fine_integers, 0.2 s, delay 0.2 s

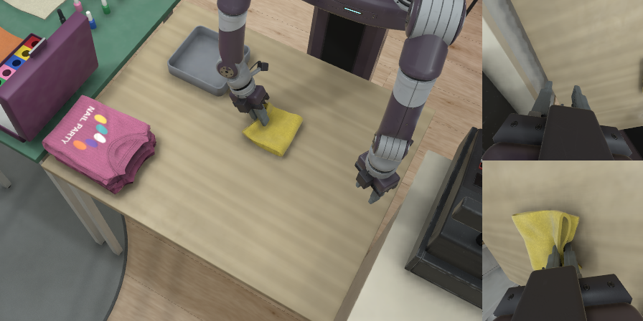R 338 -66 21, -1 45 -89, 4 -89 -45, 11. L 461 293 146, 0 0 -100, -50 -87 0, 41. Base. Camera 1090 299 1300, -42 -24 -88, -50 87 0
33801,-6574,2102,-26736,-506,-6,1107,46140,29299,14580,-30345,8057,29,4054,0,0,0

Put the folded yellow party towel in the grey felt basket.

33606,-6772,4431,-26416,-308,-192,558,46172,29305,14560,-30353,8060,30,4054,8,-7,0
